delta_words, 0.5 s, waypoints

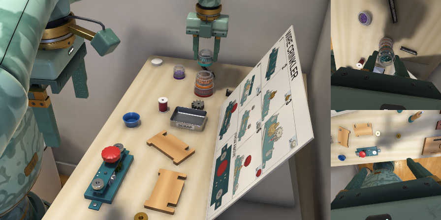R -154 327 433, 0 100 0, -15 0 -99, 110. L 109 495 923, 0 100 1, 97 0 -23, 45. Base. Camera 622, -1 60 80, 100 2 0

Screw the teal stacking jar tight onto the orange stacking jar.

R right 0 L down 31 near 3 tipaway 0 close 10 B500500500
